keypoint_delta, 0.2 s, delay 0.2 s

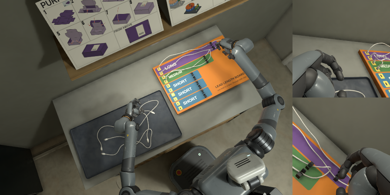R 418 1381 724, 0 100 -1, -55 0 84, 6, tips 17 30 108, 25 62 109, 6 44 75, -13 40 66. L -102 1391 360, 72 64 26, 46 -17 -87, 9, tips 18 -28 107, 26 -64 109, 6 -44 74, -13 -40 67. Base. Camera 1508, -5 96 29, 100 5 0

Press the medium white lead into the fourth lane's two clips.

R456558511500499507502499497t499500500i500500500m500500500r500500501 L499501501499500503503498495t500500500i500500500m500500500r500501499 B500500500
